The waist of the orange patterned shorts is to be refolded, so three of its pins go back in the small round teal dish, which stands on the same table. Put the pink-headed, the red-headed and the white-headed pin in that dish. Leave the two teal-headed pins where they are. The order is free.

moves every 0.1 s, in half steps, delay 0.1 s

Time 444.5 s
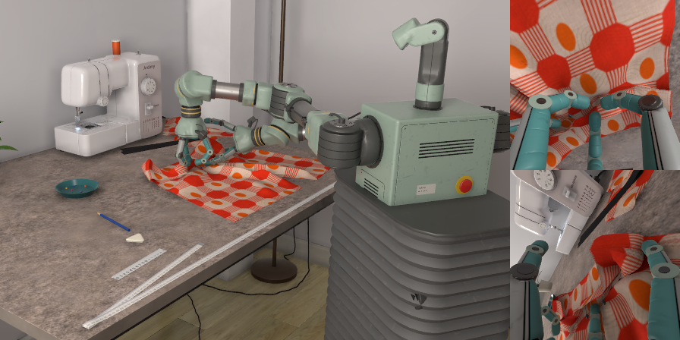C519 R470646740412531537528595488142t500418647i571541647m429541646e589620698 L455648696500600500446500416018t500517632i515492633m485492632e525596688

hold
L503512499500504500500
L502538501500512500500
Rm495513495 L502556501500514500500
L501556498
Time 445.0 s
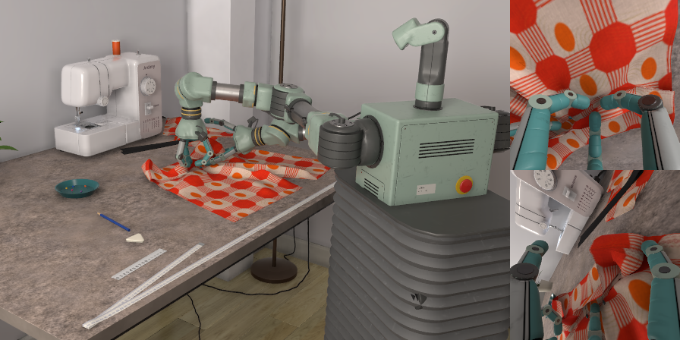C519 R470646740412530537528595488142t500418647i571541647m429541647e589620698 L455651696500600500445500417018t500517632i515492633m485492632e525597688

L501540498
Rm495513494 L501520498500502500500
hold
Li501499502
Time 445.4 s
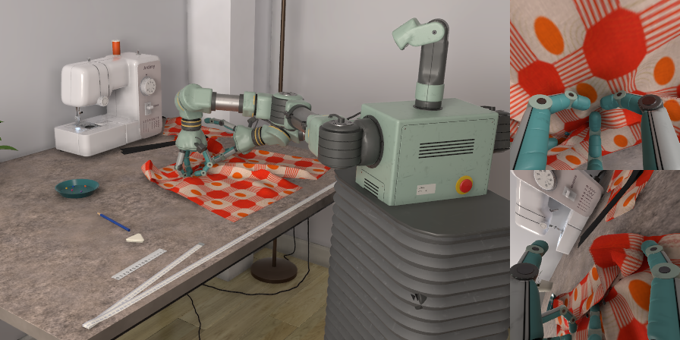C519 R470646740412530537528595488142t500418647i571541647m429541648e589620698 L455658696500600500441500419017t500517632i514492631m485492632e525602689

Ri501508498m495513494 Li502499502
Li502499503
Rm495513494 Li502498503
hold
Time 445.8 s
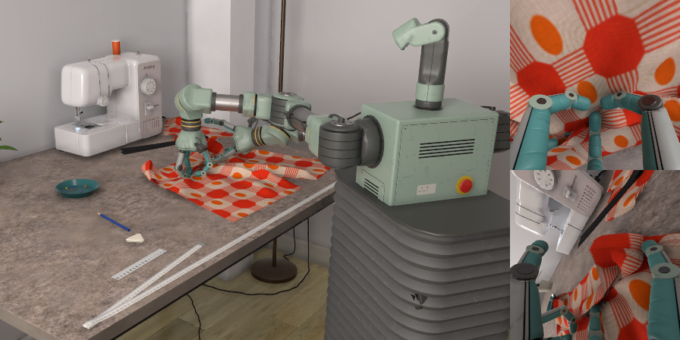C519 R470646740412530537528595488142t500418647i571541647m429541647e589620698 L455658696500600500441500420017t500517632i514492631m485492632e525602688

R505508498m495513494 L503500499i503498503
R512482503 L502476501i503498504
R520450508m495513494 L502444501
R532430523500504500500 L501420513499506502500i503498503e497444497
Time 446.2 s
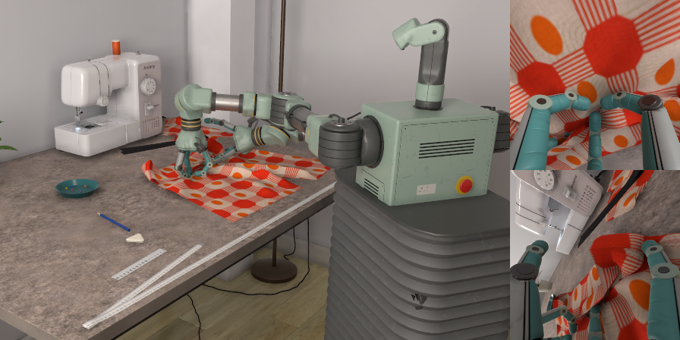C519 R470646740412531537528595488142t500418647i571542647m429543646e589619698 L455658696500600500441500420018t500517632i514491632m485492632e525602688

R543428534500508500500i500498500m499500499 L502412527501512503500i500500499e494436493
R552448548500512500500i500494501m503491504 L502432539501524503500i499501498e486454492
R556472560499516497500i500494501m504489505 L497458546501534503500e482472491
R557488569499518497500i500496501 L497482552503540503500i499501499
